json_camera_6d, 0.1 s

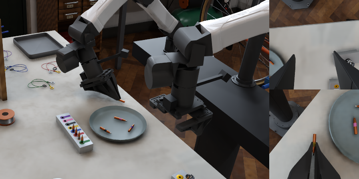R -56 23 1230, 39 89 24, -41 40 -82, 5. L 144 89 987, -6 83 56, 58 49 -66, 75. Camera 686, 11 -85 -52
{"right": {"position": [-0.056, 0.023, 1.230], "rotation": [0.825, -0.221, -0.520, -0.409, 0.403, -0.819], "gripper": 0.005}, "left": {"position": [0.144, 0.089, 0.987], "rotation": [0.815, -0.281, 0.507, 0.576, 0.489, -0.655], "gripper": 0.075}}

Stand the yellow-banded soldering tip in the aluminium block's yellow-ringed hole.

{"right": {"position": [-0.065, 0.011, 1.202], "rotation": [0.921, -0.175, -0.349, -0.273, 0.350, -0.896], "gripper": 0.000}, "left": {"position": [0.144, 0.089, 0.987], "rotation": [0.815, -0.281, 0.507, 0.576, 0.489, -0.655], "gripper": 0.075}}
